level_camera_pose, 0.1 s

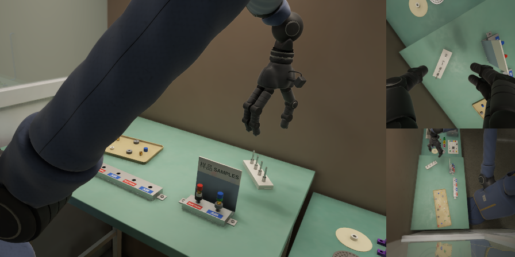R 243 293 813, 0 100 0, -87 0 -49, 97, tips 0 -64 177, 15 55 178, -15 55 178. Base. Camera 501, 3 37 93, 100 -9 0
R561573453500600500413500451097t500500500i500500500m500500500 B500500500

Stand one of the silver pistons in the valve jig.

R563580455500600500422500438078t500509500i500488495m500488495
